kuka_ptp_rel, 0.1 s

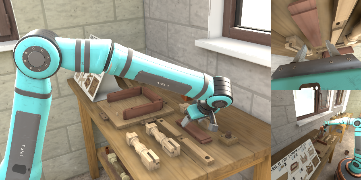R joints 7 14 100 37 80 -117, 741 56 46, -10 61 -78, -99 -16 0, 65. Base. Camera 333 -767 570, 21 90 -39, 97 -25 -7

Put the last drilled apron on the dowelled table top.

PTP_REL {A1 -0.03, A2 0.19, A3 0.25, A4 0.06, A5 -0.37, A6 -0.25}
